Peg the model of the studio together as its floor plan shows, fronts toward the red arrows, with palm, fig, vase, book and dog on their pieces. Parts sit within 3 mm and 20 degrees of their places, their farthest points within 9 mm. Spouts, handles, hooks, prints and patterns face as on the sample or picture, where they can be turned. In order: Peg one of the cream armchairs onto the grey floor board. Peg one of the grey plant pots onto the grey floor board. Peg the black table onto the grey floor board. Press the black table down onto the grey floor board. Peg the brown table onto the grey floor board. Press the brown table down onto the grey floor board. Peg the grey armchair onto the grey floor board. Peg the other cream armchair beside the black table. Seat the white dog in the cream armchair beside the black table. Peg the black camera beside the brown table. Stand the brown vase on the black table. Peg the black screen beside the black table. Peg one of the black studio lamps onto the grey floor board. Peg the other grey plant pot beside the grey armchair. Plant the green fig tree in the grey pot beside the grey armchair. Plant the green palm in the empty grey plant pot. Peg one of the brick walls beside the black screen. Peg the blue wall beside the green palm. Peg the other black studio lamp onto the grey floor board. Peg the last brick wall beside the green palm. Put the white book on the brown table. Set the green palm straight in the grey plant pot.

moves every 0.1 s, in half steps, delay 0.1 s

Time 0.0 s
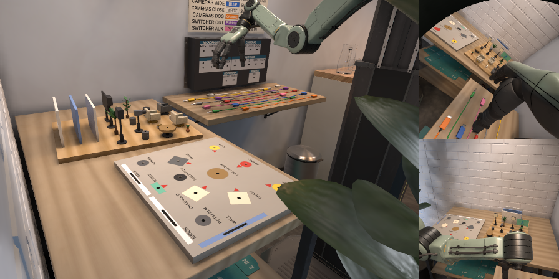C523 R525544571500600500423500437115t519487648i527625649m505626650r484626645e585512522

hold
Rm500498500
Ri497500500m500477498r500488501
Ri495500500m501448482r500451492
Ri493500499m502435455r502429465
Rm502452449r503438437
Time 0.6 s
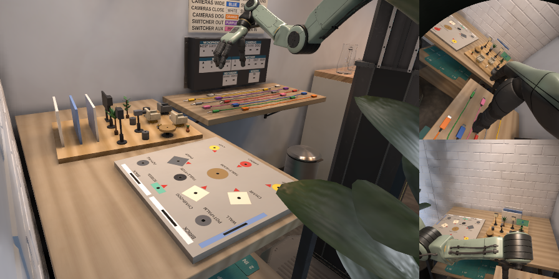C523 R525544571500600500423500437093t519487648i523624649m506574632r483578637e585512522

Rm502478463r503470443
hold
Rm501498492r500500491
Ri499500500m500500494r500500498
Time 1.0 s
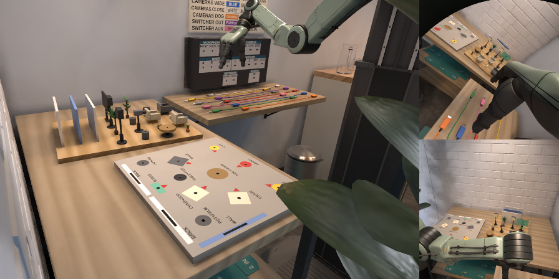C523 R525544571500600500423500437080t520487647i520621650m508552594r486548581e585512522

R495500492504504505500t500503501i500497500
R490498482509510508500t500507501i500496500
R478506463506508506500t500510501i500493500
R461516445498502499500t500511501i500492500
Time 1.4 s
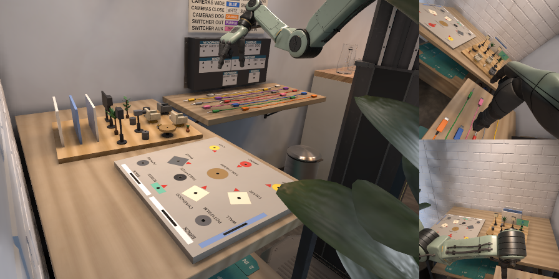C523 R522545567496600504420499441071t520494649i520616650m508553590r486548580e586517517

R448524432493498496500t500511500i500490500
R440528425493498496500t500511500i500490500
R441530421495502497500t500510500i500489500
R443530418498506499500t500510500i500491500
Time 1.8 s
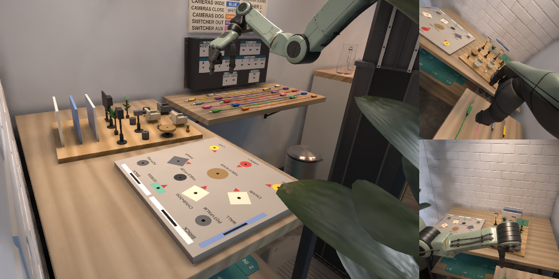C523 R510551551500600500420500440052t520507649i520603650m508553590r486548580e581521509

R443530418499506502500t500509500i500496500
R442530419499506502500t500502500i500497500
R441530421499506502500t500502500
R441530421501508503500t500501500i500497500
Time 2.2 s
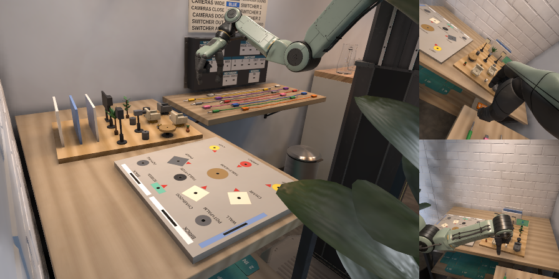C523 R497557533500600499417499444043t520513649i520597650m508553590r486548580e579526498

R443530420499508502500t500511499i501489499m500500497r500500497
R445530419499506502500t500502500i499500500m500499500r501500500
R442530419500506504500r500500501
R441530421500506504500i499506500r500500501
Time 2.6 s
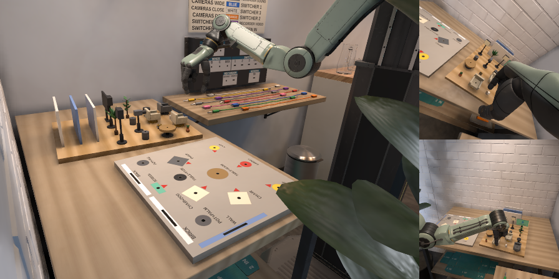C523 R484564515499600499414499449036t520518649i519594650m508552589r487548579e577528488

R448526428499504502500
R459524441m500501500
R472524462499502502500
R486528482
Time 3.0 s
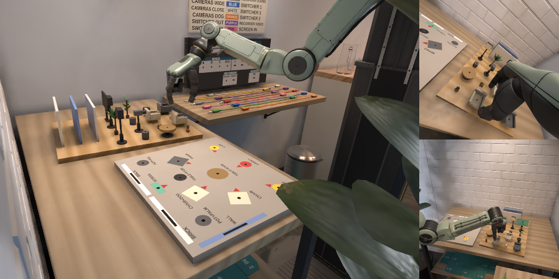C523 R475570502499600499413498451040t520516649i519597650m508553590r487548579e574529483

R496524495
R500512500
hold
hold
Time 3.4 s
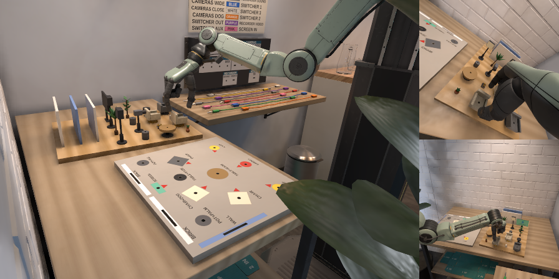C523 R474573501498600499413498451040t520516649i519597650m508553590r487548579e575529482

R501502498
R500520500
R500538500t499502499i500498500
R500546500t500503499
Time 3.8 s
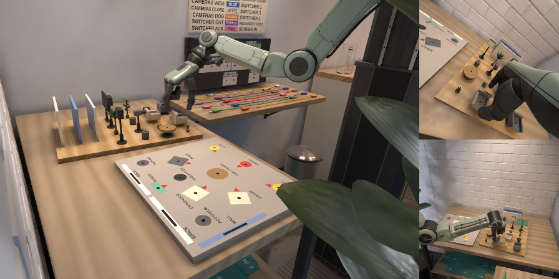C523 R474578501498600498413498451039t520516649i519596650m508553590r487548579e575529482

R500544500t500507499i501493500m500500498r500500498
R500534500t500502500i500498500m500499500r500500501
R500522500i500499500r500500501
R500512500t500506500i500493500m500500499r500500499
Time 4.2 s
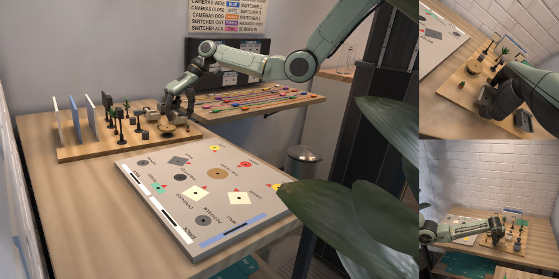C523 R474585501498600498413498451033t519520648i520592650m508552589r487548580e575530482

Rt500500501i500499500m500501500r500501500
Rt500502500i500497500r500501500
Rt500501500i500498500m500500501r500500501
Rt501509499i501490499m500500498r500500498
Rt501515497i502484497m500500496r500500496
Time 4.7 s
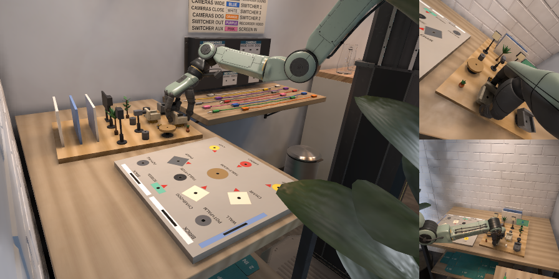C523 R474586501498600499413498451029t519523649i520589650m508553589r487549580e575530482

Rt501517497i502483497m500500496
R501496498t501518496i502482496m500500496r500500497
R501476498m500500496r500500497
R503456495m500500496r500500497
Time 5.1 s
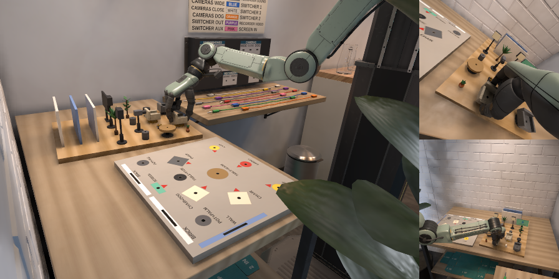C523 R474585501498600499413498451026t520525648i520587650m508553584r487549575e576530482

R509444482500496500500t501517497m500500496r500500497
R515442465500490500500m500500496r500501497
R525458440500484500500
R535480421499480497500m500501497r500501497
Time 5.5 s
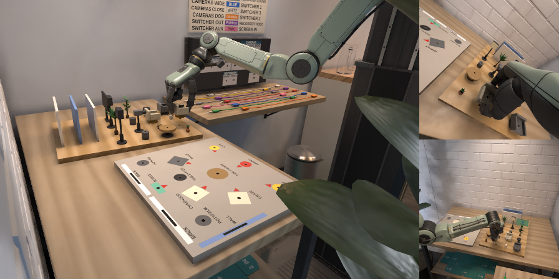C523 R477573494497600499416497445026t520524648i519587650m508553578r487550571e578532479

R538496408499476497500
R540502405498474499500m500501498r500501497
R541504403498472499500
R541504403498470499500
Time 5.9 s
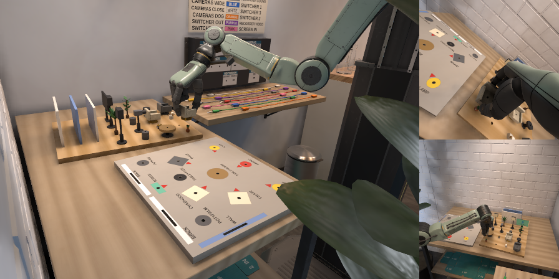C523 R485572476498600499426498433027t520524648i519587650m508554576r487551568e584536471

R541504403498470499500
R541504403498470499500
R541504403498468499500
R541504403498468499500
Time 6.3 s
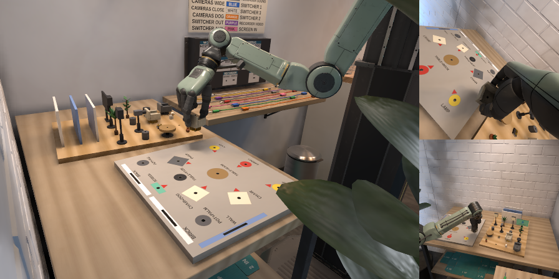C523 R494573455499600499444498417027t520524648i519587650m508554576r487551567e590538465

R540504405498468499500
R538502404500468500500
R539502402498468499500
R541504403498468499500
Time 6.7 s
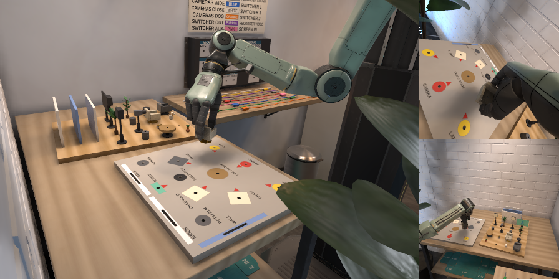C523 R503574434499600499465499406027t520524648i519587650m508554576r487551567e592539459

R540504405498470499500
R540502405498470499500
R541502403498472499500
R540502405498474499500
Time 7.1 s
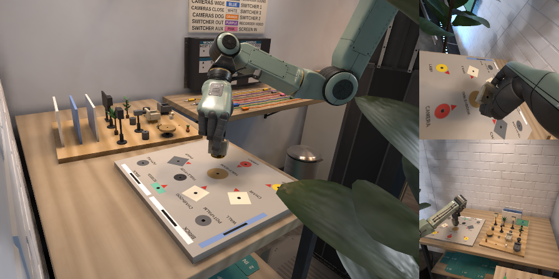C523 R512574412500600499488499401027t520524648i519587650m508554576r487551567e593539454

R539502407498476499500
R536504412498480499500
R528512428498484499500
R521520447498490499500
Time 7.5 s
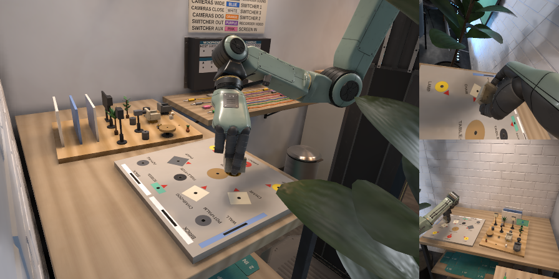C523 R521576391501600499506499400027t520524648i519587650m508554576r487551567e593539449

R511528471
R504532490498498499500
R500524500
R500510500499500502500
